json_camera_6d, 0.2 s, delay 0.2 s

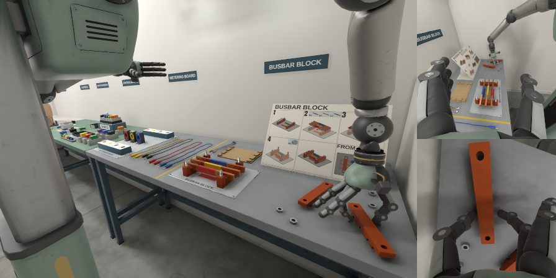R 403 205 487, 2 99 14, -96 -2 30, 40, tips 0 -29 145, 23 99 132, 0 28 146, -23 103 129. L -250 -293 816, 87 23 -44, -49 41 -77, 126, tips 0 76 145, 23 -74 147, 0 -74 147, -23 -74 147. Base. Camera 387, -7 -95 -29
{"right": {"position": [0.403, 0.205, 0.487], "rotation": [-0.295, 0.139, -0.945, -0.955, -0.017, 0.296], "gripper": 0.040, "thumb": [0.000, -0.029, 0.145], "index": [0.023, 0.099, 0.132], "middle": [0.000, 0.028, 0.146], "ring": [-0.023, 0.103, 0.129]}, "left": {"position": [-0.250, -0.293, 0.816], "rotation": [-0.004, -0.881, -0.473, -0.493, 0.413, -0.766], "gripper": 0.126, "thumb": [0.000, 0.076, 0.145], "index": [0.023, -0.074, 0.147], "middle": [0.000, -0.074, 0.147], "ring": [-0.023, -0.074, 0.147]}, "base": [0.000, 0.000, 0.000]}

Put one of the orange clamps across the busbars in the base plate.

{"right": {"position": [0.403, 0.205, 0.487], "rotation": [-0.295, 0.139, -0.945, -0.955, -0.017, 0.296], "gripper": 0.023, "thumb": [0.000, -0.021, 0.145], "index": [0.023, 0.103, 0.129], "middle": [0.000, 0.020, 0.146], "ring": [-0.023, 0.103, 0.128]}, "left": {"position": [-0.250, -0.293, 0.816], "rotation": [-0.004, -0.881, -0.473, -0.493, 0.413, -0.766], "gripper": 0.126, "thumb": [0.000, 0.076, 0.145], "index": [0.023, -0.074, 0.147], "middle": [0.000, -0.074, 0.147], "ring": [-0.023, -0.074, 0.147]}, "base": [0.000, 0.000, 0.000]}
